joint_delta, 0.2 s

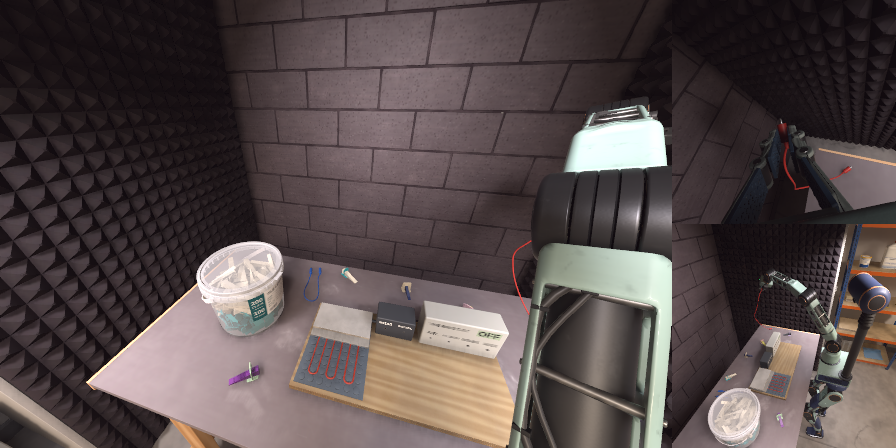R joints 2 32 -34 58 1 47 43, 697 -346 440, 53 -54 -65, -83 -48 -28, 13. Torso joints 395. Base. Camera 8 159 658, 84 23 -49, 26 -96 0

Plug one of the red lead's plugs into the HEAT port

R546462542460524533394487
